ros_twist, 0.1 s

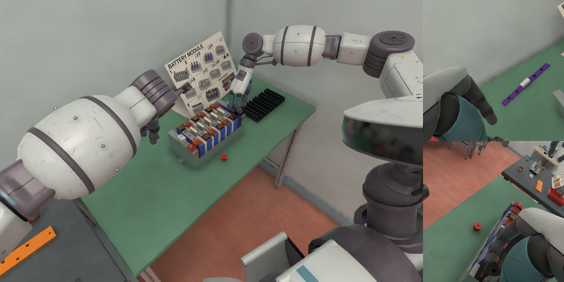R 755 -170 153, -1 -3 -100, -37 93 -2, 17, tips 21 39 153, 34 77 154, 9 76 154. L 641 260 309, 1 -1 -100, -93 -35 0, 11, tips 22 -36 153, 23 -81 155, 9 -54 93. Base. Camera 101 331 850, 58 -32 -75, -50 -87 -2

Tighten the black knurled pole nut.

right_twist: {linear: {x: -0.004, y: -0.001, z: -0.001}, angular: {x: 0.01, y: -0.01, z: -1.69}}
right_gripper: {position: 0.002}
right_thumb: {thumb_x: 0.000, thumb_y: 0.000, thumb_z: 0.000}
right_index: {index_x: 0.000, index_y: 0.000, index_z: 0.000}
right_middle: {middle_x: 0.000, middle_y: 0.000, middle_z: 0.000}
left_twist: {linear: {x: 0.000, y: 0.000, z: 0.000}, angular: {x: 0.00, y: 0.00, z: 0.00}}
left_gripper: {position: 0.011}
left_thumb: {thumb_x: 0.000, thumb_y: 0.000, thumb_z: 0.000}
left_index: {index_x: 0.000, index_y: 0.000, index_z: 0.000}
left_middle: {middle_x: 0.000, middle_y: 0.000, middle_z: 0.000}
cmd_vel: {linear: {x: 0.000, y: 0.000}, angular: {z: 0.00}}
